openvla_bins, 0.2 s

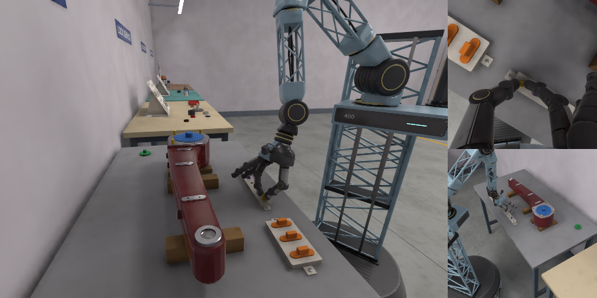R 138 144 762, -32 94 9, -67 -29 68, 6, tips 0 -17 175, 30 122 159, 0 13 177, -30 123 158. Camera 441, 1 -94 -34

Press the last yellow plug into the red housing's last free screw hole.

128 125 127 128 128 128 0 128 134 125 128 125 130 128 120 123 128 125 130
